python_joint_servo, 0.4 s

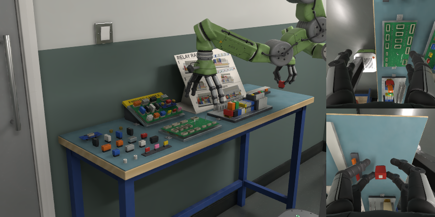R joints 18 -34 55 85 133 138 -71, 372 -270 85, 0 8 -100, -100 -4 0, 45, tips 18 -31 147, 18 30 146, -18 19 147, -18 -20 147. L joints 58 -23 71 66 118 150 -122, 279 518 164, 0 0 -100, 100 -4 0, 126, tips 18 74 147, 18 -74 147, -18 -74 147, -18 74 147. Torso joints 831. Base. Camera -622 1595 545, 69 -66 -29, -69 -72 -1
right.servo_j([0.312, -0.588, 0.966, 1.478, 2.315, 2.400, -1.235])
right.gripper.move(0.045)
right.move_thumb(0.018, -0.031, 0.147)
right.move_index(0.018, 0.030, 0.146)
right.move_middle(-0.018, 0.019, 0.147)
right.move_ring(-0.018, -0.020, 0.147)
left.servo_j([1.017, -0.408, 1.241, 1.150, 2.067, 2.615, -2.137])
left.gripper.move(0.126)
left.move_thumb(0.018, 0.074, 0.147)
left.move_index(0.018, -0.074, 0.147)
left.move_middle(-0.018, -0.074, 0.147)
left.move_ring(-0.018, 0.074, 0.147)
torso.move(0.831)
base.move(0.000, 0.000, 0.000)

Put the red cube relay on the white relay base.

right.servo_j([-0.055, -0.596, 1.086, 1.497, 2.148, 2.629, -1.015])
right.move_middle(-0.018, 0.006, 0.143)
right.move_ring(-0.018, -0.006, 0.142)
